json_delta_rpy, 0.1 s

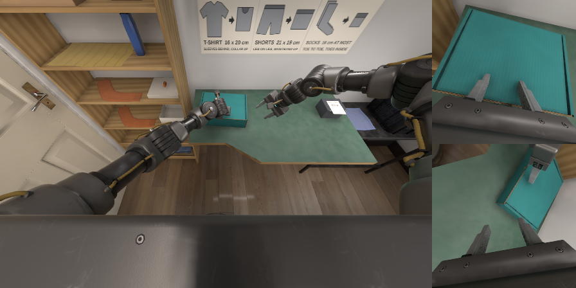R 670 -245 167, 35 37 -86, 59 63 50, 60. L 744 -26 88, 64 -5 -76, -8 -100 0, 59. Base. Head 0 57. Camera 119 0 712, 54 0 -84, 0 -100 0

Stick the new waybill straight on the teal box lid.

{"left": {"position": {"x": -3.3, "y": 0.1, "z": 0.0}}}
